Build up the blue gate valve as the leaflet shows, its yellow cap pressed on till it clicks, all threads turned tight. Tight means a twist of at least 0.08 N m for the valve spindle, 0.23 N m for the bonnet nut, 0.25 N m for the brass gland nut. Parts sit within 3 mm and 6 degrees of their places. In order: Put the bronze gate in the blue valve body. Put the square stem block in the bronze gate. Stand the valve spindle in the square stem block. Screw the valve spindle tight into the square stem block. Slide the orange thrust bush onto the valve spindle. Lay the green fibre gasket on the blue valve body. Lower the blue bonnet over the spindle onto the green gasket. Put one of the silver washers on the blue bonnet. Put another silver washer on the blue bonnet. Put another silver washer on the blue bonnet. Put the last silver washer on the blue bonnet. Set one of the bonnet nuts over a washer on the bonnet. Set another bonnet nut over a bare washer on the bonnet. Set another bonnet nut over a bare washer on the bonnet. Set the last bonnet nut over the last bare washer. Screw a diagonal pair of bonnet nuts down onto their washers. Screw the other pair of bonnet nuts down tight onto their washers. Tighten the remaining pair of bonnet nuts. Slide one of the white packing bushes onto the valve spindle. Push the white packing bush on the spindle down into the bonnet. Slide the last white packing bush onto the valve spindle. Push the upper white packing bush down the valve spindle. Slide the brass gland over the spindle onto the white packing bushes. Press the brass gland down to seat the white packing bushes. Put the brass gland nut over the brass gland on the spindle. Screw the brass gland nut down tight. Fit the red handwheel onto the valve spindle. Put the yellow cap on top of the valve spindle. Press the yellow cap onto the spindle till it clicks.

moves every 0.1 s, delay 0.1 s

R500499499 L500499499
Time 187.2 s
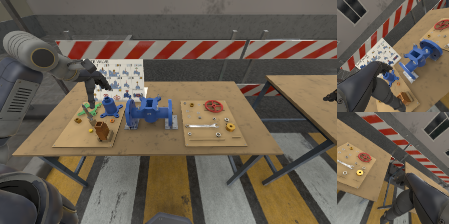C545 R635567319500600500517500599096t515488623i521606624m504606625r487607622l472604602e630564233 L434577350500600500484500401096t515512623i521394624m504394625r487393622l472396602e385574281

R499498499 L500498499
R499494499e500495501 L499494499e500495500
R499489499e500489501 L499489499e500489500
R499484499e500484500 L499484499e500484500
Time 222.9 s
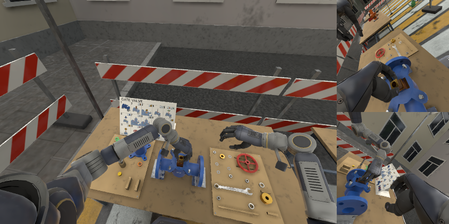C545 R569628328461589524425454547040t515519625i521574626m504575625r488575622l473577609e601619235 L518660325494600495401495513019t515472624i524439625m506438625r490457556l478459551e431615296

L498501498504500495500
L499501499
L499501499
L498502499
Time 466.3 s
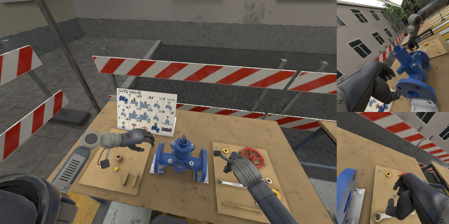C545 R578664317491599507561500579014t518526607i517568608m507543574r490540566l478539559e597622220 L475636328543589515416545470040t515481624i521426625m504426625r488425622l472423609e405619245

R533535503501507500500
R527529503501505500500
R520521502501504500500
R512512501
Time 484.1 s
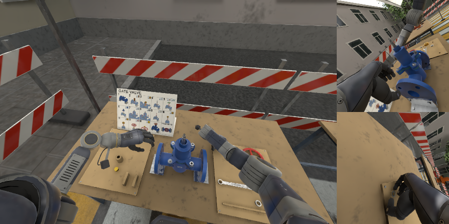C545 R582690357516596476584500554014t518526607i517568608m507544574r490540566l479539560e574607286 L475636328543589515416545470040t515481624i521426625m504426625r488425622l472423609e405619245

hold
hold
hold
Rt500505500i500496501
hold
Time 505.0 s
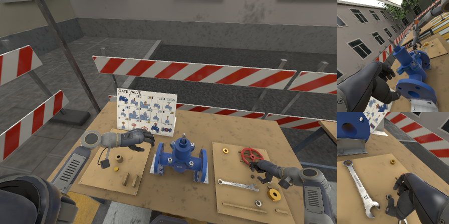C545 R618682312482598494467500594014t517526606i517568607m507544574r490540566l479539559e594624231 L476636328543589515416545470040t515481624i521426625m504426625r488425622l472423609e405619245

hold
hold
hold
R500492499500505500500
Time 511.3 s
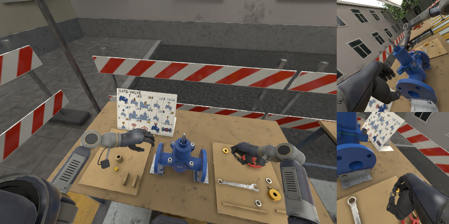C545 R588661327484598491456500590005t518532606i518560608m507545563r490543556l478542551e591626237 L476636328543589515416545470040t515481624i521426625m504426625r488425622l472423609e405619245

R459473520500486500500e512486530
R459472520501486500500t500504498e510484533
R459473520500486501500e508482536
R460473520500487501500
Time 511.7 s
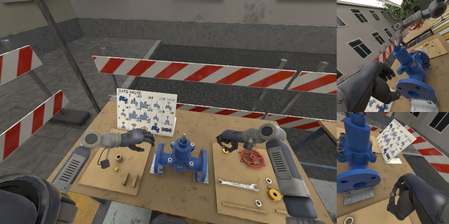C545 R570649336486598488437500578005t517532606i518560608m507545563r490543556l478542551e597619250 L476636328543589515416545470040t515481624i521426625m504426625r488425622l472423609e405619245

R460472520501487500500
R459473519501486500500
R457475517500484501500
R455478515500482501500i501493496
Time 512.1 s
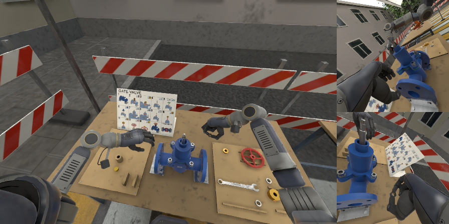C545 R552637345489598485422501562005t517532606i518560608m507545563r490543556l478542551e597610268 L476636328543589515416545470040t515481624i521426625m504426625r488425622l472423609e405619245

R451485510500479500500t500506497i501492495
R448493503501476500500t501507497i502491495e474479535
R448501496501473500500t501508496i502490494e471482530
R451508491500472500500t501509495i503489493e466486526
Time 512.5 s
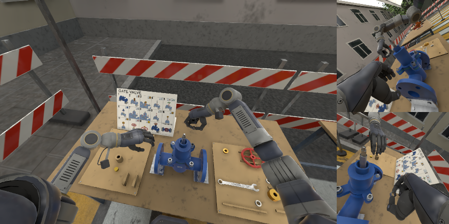C545 R530631350494598482406500534005t517532606i518560608m507545563r490543556l478542551e588600285 L476636328543589515416545470040t515481624i521426625m504426625r488425622l472423609e405619245

R456516485500475501500t500511495i502488493e467495517
R463523480500479501500i502488493e473502508
R476524480500485500500
R487520483501491500500t500509496i502489494
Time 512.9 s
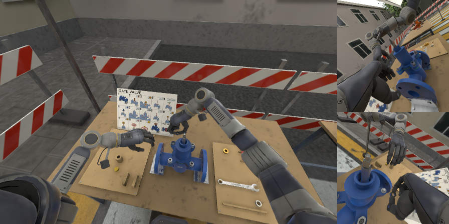C545 R511637344501598481400500495005t517532606i518560608m507545563r490543556l478542551e574597293 L476636328543589515416546470040t515481624i521426625m504426625r488425622l472423609e405619245

R494513489501495501500t501507496i502490494
R498506494t501504498i501494497
hold
hold
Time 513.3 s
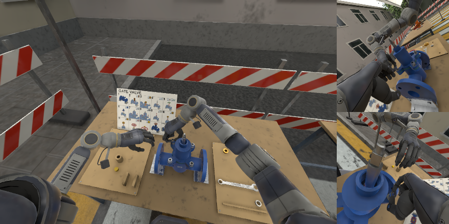C545 R507644340503598481401500486005t518532606i519560608m507545563r490543556l478542551e571600292 L476636328543589515416545470040t515481624i521426625m504426625r488425622l472423609e405619245

hold
hold
hold
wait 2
R502500498
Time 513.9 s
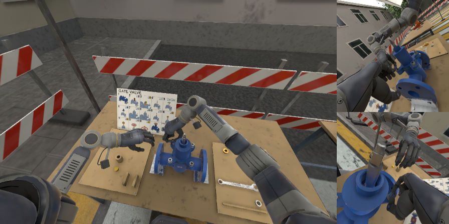C545 R507644340503598481401500486005t518532606i519560608m507545563r490543556l478542551e572600292 L476636328543589515416546470040t515481624i521426625m504426625r488425622l472423609e405619245

hold
hold
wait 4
R501500499
R501501499
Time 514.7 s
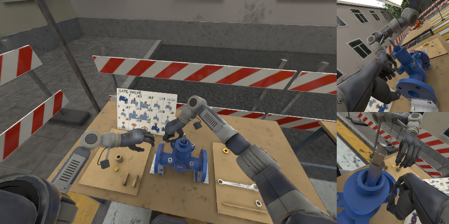C545 R507644339503598481401500486005t518532606i519560608m507545563r490543556l478542551e572600292 L476636328543589515416546470040t515481624i521426625m504426625r488425622l472423609e405619245

R501502499
R500503499
hold
R501502498
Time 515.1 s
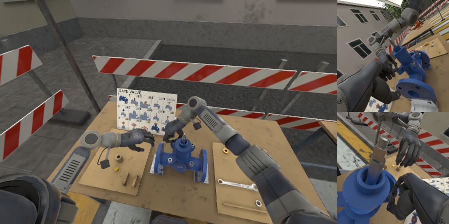C545 R507645340503598481401500486005t518532606i519560608m507545563r490543556l478542551e572601292 L476636328543589515416546470040t515481624i521426625m504426625r488425622l472423609e405619245

R501502498
R501501499
R500500499
R500501499
hold
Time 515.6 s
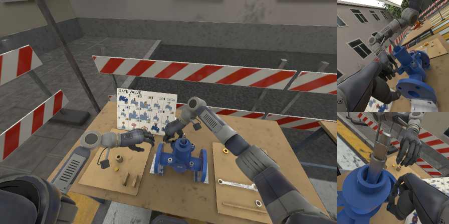C545 R507646340502598481401500486005t518532607i519560608m507545563r490543556l478542551e571601292 L476636328543589515416546470040t515481624i521426625m504426625r488425622l472423609e405619245

Rt500505497i501493496
Rt500506497i501491496
Rt500508496i501490495
Rt500509496i502489494
Rt500510495
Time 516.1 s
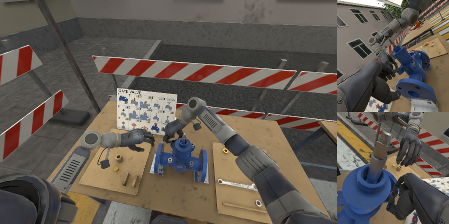C545 R507646340502598481401500486005t518532607i518560608m507545563r490543556l478542551e571601292 L476636328543589515416546470040t515481624i521426625m504426625r488425622l472423609e405619245

Rt500511495i502488493
Ri502488493
Rt500508496i502491495
Rt500503499i501497499
Rt500499500i500501500
Rt500498500i500502500
Rt500496501i500504500
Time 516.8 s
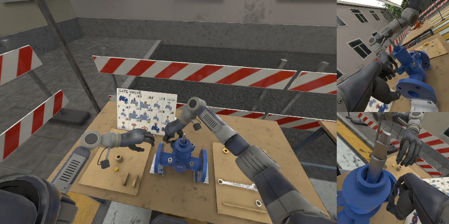C545 R507646340502598481401500486006t518532607i518560608m507545563r490543556l478542551e571601291 L476636328543589515416545470040t515481624i521426625m504426625r488425622l472423609e405619245

Rt500495501i500504500
Rt499494500i499506500m500499505r500498504l500498504
Rt499497499m500499506l500499503
Rt499500499m500500506r500498507l501498505
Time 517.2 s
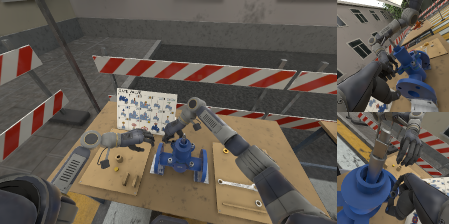C545 R507646340503598481401500486014t518526607i518565608m507545564r490543557l478541552e571601291 L476636328543589515416546470040t515481624i521426625m504426625r488425622l472423609e405619245

Rm499500506r500500504l500500503
R501498499m499499505r500500504l500500503
R501492499r500500502l500500502
R501486499m500500502r500500502
